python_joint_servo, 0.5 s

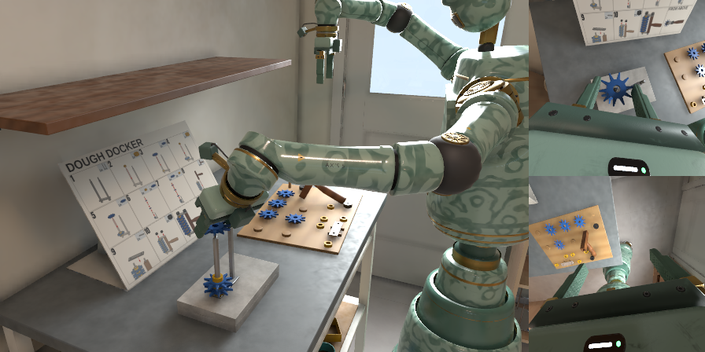R joints 134 23 -107 80 -95 116 -165, 495 -120 361, 0 0 -100, 0 -100 0, 110. L joints 66 79 -53 63 136 -80 148, 520 596 185, 55 -32 -77, -51 -86 -1, 55. Torso joints 339. Base. Camera 179 1216 552, 34 -87 -36, -93 -36 -1
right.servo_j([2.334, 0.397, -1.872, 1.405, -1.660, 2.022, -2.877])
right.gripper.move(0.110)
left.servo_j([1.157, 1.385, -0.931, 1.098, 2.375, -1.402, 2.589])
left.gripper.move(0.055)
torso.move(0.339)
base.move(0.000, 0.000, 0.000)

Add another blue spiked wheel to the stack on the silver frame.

left.servo_j([1.130, 1.374, -0.934, 1.081, 2.385, -1.380, 2.554])
left.gripper.move(0.047)
